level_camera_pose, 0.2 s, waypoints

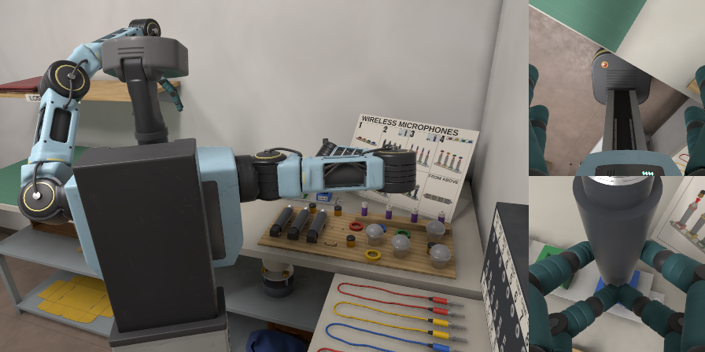R 177 549 1232, 6 61 79, 100 -1 -7, 28, tips 18 -22 130, 19 22 131, -19 6 126, -19 -4 126. L -342 263 1158, 0 100 0, 99 0 14, 112, tips 19 66 131, 19 -66 131, -19 -66 131, -19 66 131. Base. Camera 1441, -3 40 91, 100 6 0
R544637558506561579600499493028t500500500i500500500m500500500r500500500 L414566539500600500599500514112t500500500i500500500m500500500r500500500 B500500500

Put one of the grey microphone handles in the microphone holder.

R545638558506562579600499493013t500523491i500463480m500483490r500517489
